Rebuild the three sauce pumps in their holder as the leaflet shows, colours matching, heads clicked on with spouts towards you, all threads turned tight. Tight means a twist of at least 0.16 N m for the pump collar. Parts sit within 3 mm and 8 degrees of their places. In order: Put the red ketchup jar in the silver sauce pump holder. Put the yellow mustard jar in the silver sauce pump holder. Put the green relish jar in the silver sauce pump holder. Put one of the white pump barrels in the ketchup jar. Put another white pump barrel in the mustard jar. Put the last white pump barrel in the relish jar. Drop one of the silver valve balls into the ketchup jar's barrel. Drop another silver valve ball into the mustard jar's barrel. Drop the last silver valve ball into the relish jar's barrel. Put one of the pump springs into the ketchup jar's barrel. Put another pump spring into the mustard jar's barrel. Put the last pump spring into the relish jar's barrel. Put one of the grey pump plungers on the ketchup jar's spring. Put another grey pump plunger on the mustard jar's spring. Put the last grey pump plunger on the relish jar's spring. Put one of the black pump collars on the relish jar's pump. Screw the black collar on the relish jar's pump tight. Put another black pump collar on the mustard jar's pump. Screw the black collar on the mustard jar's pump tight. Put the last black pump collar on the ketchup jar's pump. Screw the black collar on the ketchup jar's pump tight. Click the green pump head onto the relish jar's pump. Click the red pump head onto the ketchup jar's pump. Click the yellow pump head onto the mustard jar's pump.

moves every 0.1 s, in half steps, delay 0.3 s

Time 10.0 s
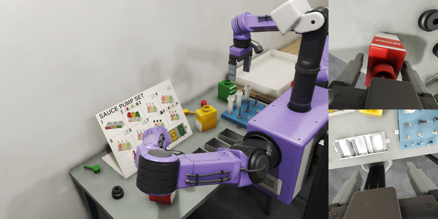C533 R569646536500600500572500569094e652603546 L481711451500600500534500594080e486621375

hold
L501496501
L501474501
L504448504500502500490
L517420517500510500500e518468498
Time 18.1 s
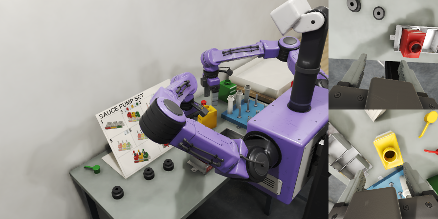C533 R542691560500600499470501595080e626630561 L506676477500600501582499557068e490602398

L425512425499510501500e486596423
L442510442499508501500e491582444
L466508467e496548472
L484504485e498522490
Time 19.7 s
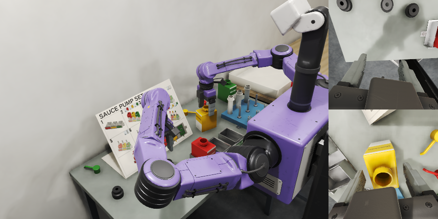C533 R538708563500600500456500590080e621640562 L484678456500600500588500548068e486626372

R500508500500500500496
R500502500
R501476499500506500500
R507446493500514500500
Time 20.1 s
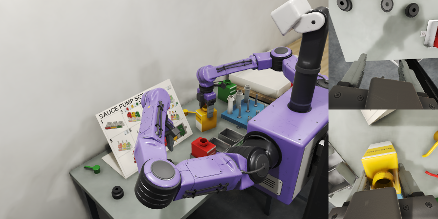C533 R538710563500600500456500590058e621642562 L484678455500600500588500548068e486626372

R518422471500538500500e521450497
R533420439500564500500e532446497
R543444407500582500500
R546474386500588500500
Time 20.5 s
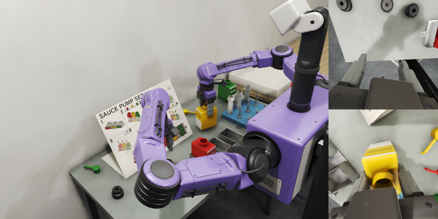C533 R538705562500600500461500592058e621639562 L484678456500600500588500548068e486627372

R537494372499590499500
R524500366499590499500e483452483
R506500364499588499500e459450477
R497500366499586499500e444448469
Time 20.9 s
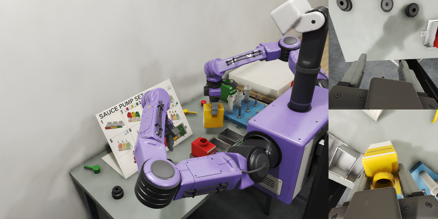C533 R546696543499600501515499599058e627627560 L484678456500600500588500548068e486626372

R489500386497574500500e440450465
R488502411497558500500e450462469
R491500447499534501500
hold
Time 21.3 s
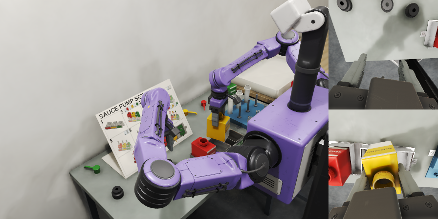C533 R547696522500600501558499581058e621620557 L484678456500600500588500548068e486626372

L500498500
R500500500500502500500
hold
hold
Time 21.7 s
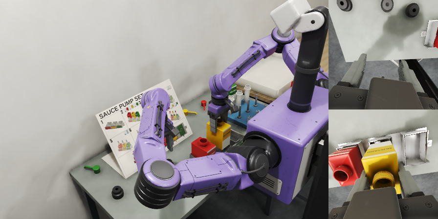C533 R545696513500600500574500568058e615615552 L484678456500600500588500548068e486626372

R500506500
R501512501
R501522501
R501528501
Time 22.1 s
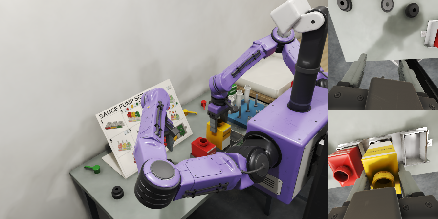C533 R545697513500600500574500567058e614615552 L483678455500600500588500548068e486626372

R500532500
R500532500e492520506
R500532500
R500532500
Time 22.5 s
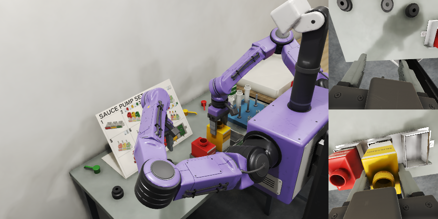C533 R545701513500600500574500567058e614616553 L484678455500600500588500548068e486626372

R500530500
R500524500
R501514499
hold
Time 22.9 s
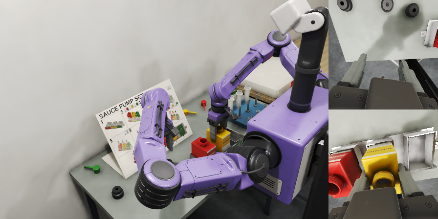C533 R545707513500600500574500567058e612619553 L484678456500600500588500548068e486627372

hold
R501500501
hold
hold
R500500500
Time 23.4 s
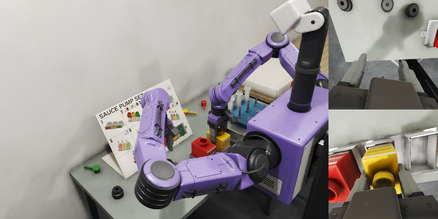C533 R545709513500600500574500567058e611621554 L484678455500600500588500548068e486627372

R500500500500500500510
hold
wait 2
R500486500
R500460500e513484498
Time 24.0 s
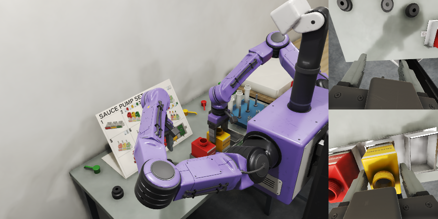C533 R545709513500600500574500567068e611621554 L484678455500600500588500548068e486627372

R500426506e525470496
R502400513e536460492
R503394535500502500504e548460494
R506406565e557476502
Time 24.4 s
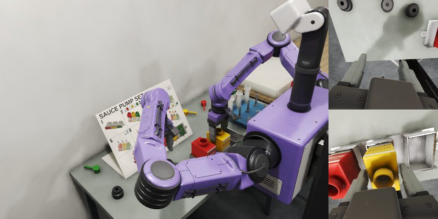C533 R545703514500600500574500567068e613618553 L483678455500600500588500548068e486626372

R510436594499504499500e559496512
R512468613e553514518
R514494622501504499500e551526521
R516508627
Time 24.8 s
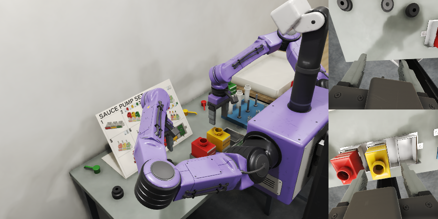C533 R546688521499600500575501567072e620613553 L484678455500600500588500548068e486626372

R520514628501504499504
R523514625
R527514626500504500500e535532515
R528514624e531534514
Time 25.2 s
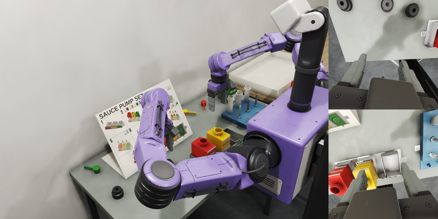C533 R549686545500600500576500565076e631618557 L484678455500600500588500548068e486627372

R532516623501504501500e526534513
R535516623503504500500e522528509
R537516621e517526508
R539514621501504499500e510524507
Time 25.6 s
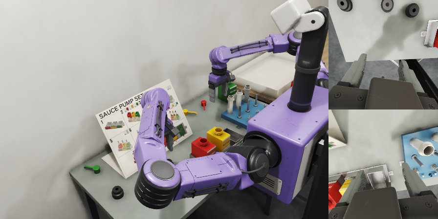C533 R553688565500600499577501564076e636622559 L484678455500600500588500548068e486626372

R541514620500504500504e505524507
R544514619e500522506
R545514618503502500500e495522506
R546514616503502500500e486522506
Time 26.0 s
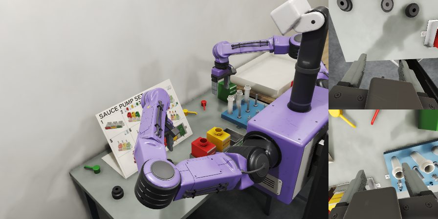C533 R560691587500600499579500562076e639627561 L484678455500600500588500548068e486626372

R546514616503504500500e478526507
R548514615
R544514604
R536510583501502501500
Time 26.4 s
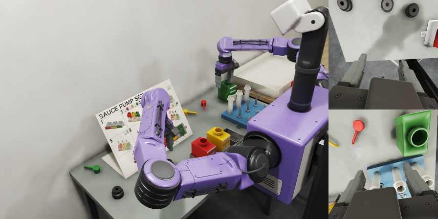C533 R568694608500600499580500561080e638632562 L484677455500600500588500548068e486627372

R523506555
R510502528
hold
hold
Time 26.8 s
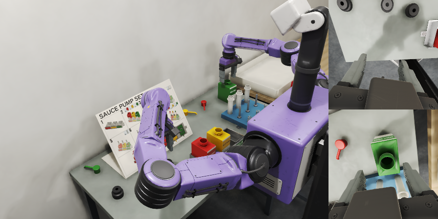C533 R577696626500600499581501559080e631637563 L484678456500600500588500548068e486626372

hold
hold
hold
R497522500
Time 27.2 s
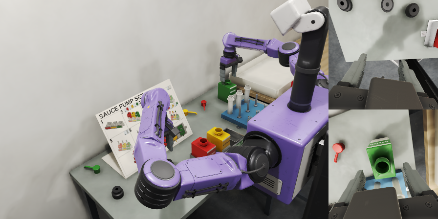C533 R577696627500600500581500559080e630637563 L484678455500600500588500548068e486626372

R496546502
R496566502
R496566502
R497556500
R500540500
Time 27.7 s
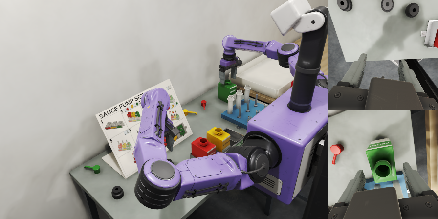C533 R576703628500600500581500559080e629639563 L484678455500600500588500548068e486626372

R500520500
hold
hold
R500500500500500500475
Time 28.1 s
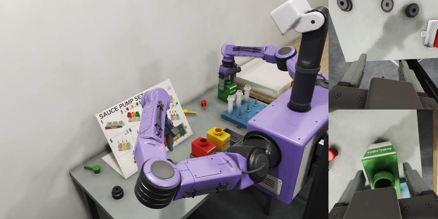C533 R576711628500600500581500559080e628642563 L484678455500600500588500548068e486626372

hold
hold
hold
R500496500
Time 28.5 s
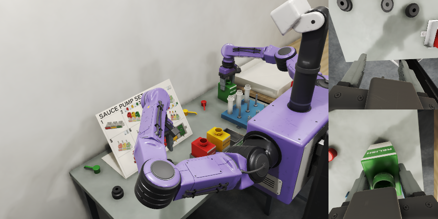C533 R576711628499600500581500559057e628642563 L484677455500600500588500548068e486626372

R499472499500500500496
R491442495e504478498
R466420478500498500500e491468498
R437418460500496500500e478470494
R412442440
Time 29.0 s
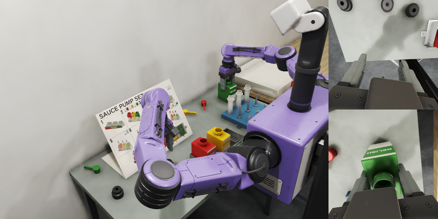C533 R576710628500600500581500559058e628642563 L484678456500600500588500548068e486626372

R400470426500496500500
R404488409
R419494395500496500500e491478495
R440494382500496500500e511474497
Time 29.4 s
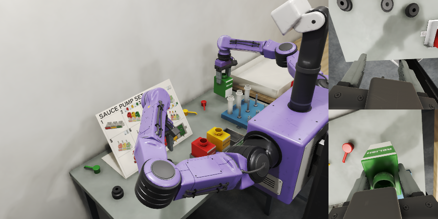C533 R564696620500600500580500560058e624635562 L484678455500600500588500548068e486626372

R459494372e523476499
R477494367497496500500
R494494366
R508494365497496500500
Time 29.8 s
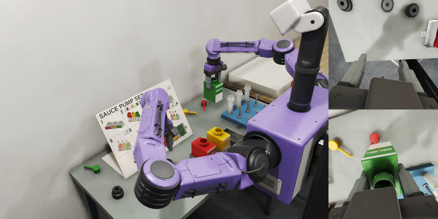C533 R551695605500600501578499562058e623632561 L483678456500600500588500548068e486626372

R519494364e544476496
R528496364499496499500e544482496
R534496366e538486496
R539496369499496499500
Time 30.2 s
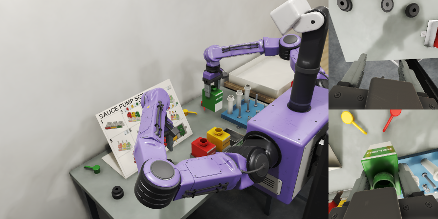C533 R549694581500600501577500564058e629627560 L483678456500600500588500548068e486626372

R544494370
R548496371497496500500
R547500376e522484493
R540512399e513494498
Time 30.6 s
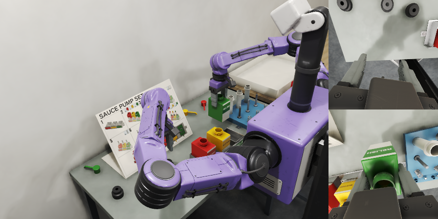C533 R554694557500600501576499565058e636623559 L484677456500600500588500548068e486626372

R530522427500498500500
R516520461
hold
hold
